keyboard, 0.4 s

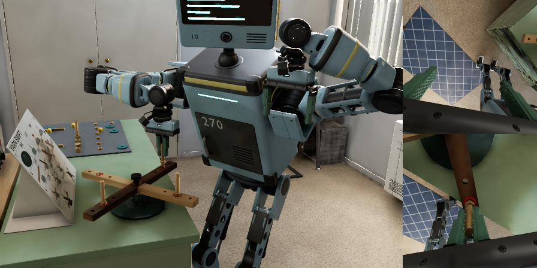R -129 502 1306, 0 100 -1, -89 0 45, 11. L 227 275 1001, -1 100 0, -78 -1 63, 110. Base. Camera 643, 0 31 95, 100 -1 0

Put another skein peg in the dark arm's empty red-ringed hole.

R> f7 x11
